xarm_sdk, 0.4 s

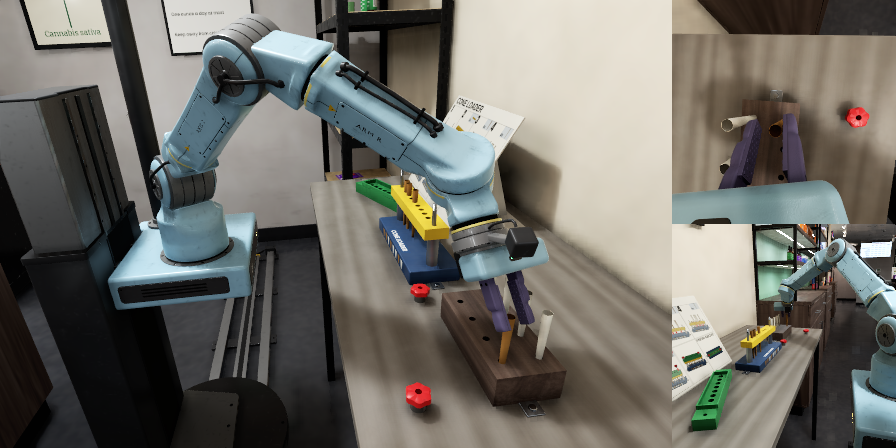R 535 -518 113, 14 -56 -82, -97 -25 1, 25. Base. Camera 295 -897 428, 10 91 -40, 99 -12 -4
arm.set_servo_cartesian([535.0, -517.8, 112.9, 179.5, -35.0, -75.4])
arm.set_gripper_position(297)
base.move(0.0, 0.0, 0.0)

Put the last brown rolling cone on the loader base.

arm.set_servo_cartesian([535.0, -518.2, 112.9, 179.5, -35.0, -75.4])
arm.set_gripper_position(120)
base.move(0.0, 0.2, 0.0)
